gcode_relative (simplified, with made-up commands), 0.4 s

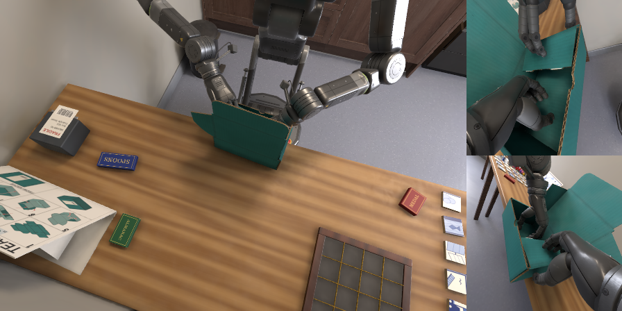R 404 -96 894, 22 19 -96, 64 71 29, 63, tips 15 10 125, 21 87 126, 4 90 125, -12 92 121, -28 93 108. L 442 34 837, 0 0 -100, -56 83 0, 35, tips 16 -20 124, 21 -69 125, 4 -71 125, -13 -73 122, -27 -75 109. Base. Camera 852 40 1590, -40 -10 -91, -28 96 1

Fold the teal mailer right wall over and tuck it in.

T1 G91 G1 X24.6 Y3.1 Z-2.9 A-4.7 B-3.2 C11.4 S64.1
T1 M100 (thumb) 0.0 3.9 -0.2
T1 M100 (index) 0.0 -3.3 0.2
T1 M100 (middle) 0.1 -2.9 -0.2
T1 M100 (ring) 0.0 -5.0 0.0
T1 M100 (little) -0.1 -3.4 0.6
T2 G91 G1 X0.0 Y0.0 Z0.0 A0.0 B0.0 C0.0 S19.7
T2 M100 (thumb) 0.0 -1.0 -0.5
T2 M100 (index) -0.4 1.2 -0.3
T2 M100 (middle) 0.0 1.2 -0.1
